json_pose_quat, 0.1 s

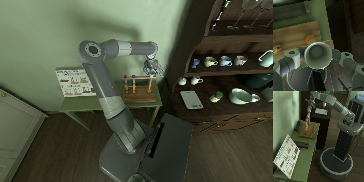R 167 -579 1090, -7 -26 -96, -95 -28 14, 49, tips 0 -38 176, 30 108 170, 0 34 178, -30 99 175. Base. Head -62 52. Camera -25 90 1693, 29 -54 -79, -88 -47 0
{"arm": {"position": [0.167, -0.579, 1.090], "rotation": [0.128, 0.797, -0.588, 0.052], "gripper": 0.049, "thumb": [0.000, -0.038, 0.176], "index": [0.030, 0.108, 0.170], "middle": [0.000, 0.034, 0.178], "ring": [-0.030, 0.099, 0.175]}, "base": [0.000, 0.000, 0.000], "head": [-1.082, 0.909]}

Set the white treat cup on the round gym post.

{"arm": {"position": [0.168, -0.578, 1.093], "gripper": 0.059, "thumb": [0.000, -0.045, 0.176], "index": [0.030, 0.112, 0.168], "middle": [0.000, 0.041, 0.178], "ring": [-0.030, 0.105, 0.171]}, "head": [-1.081, 0.909]}
